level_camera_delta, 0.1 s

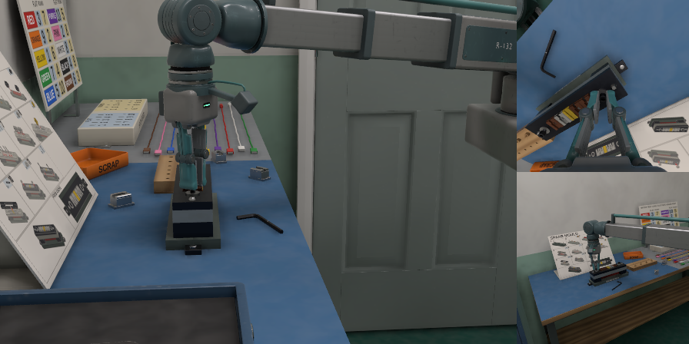R -97 268 987, 0 100 0, -48 0 -88, 11. Base. Camera 1217, 0 25 97, 100 0 0

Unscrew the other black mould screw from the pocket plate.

R500500500500457500489 B500500500
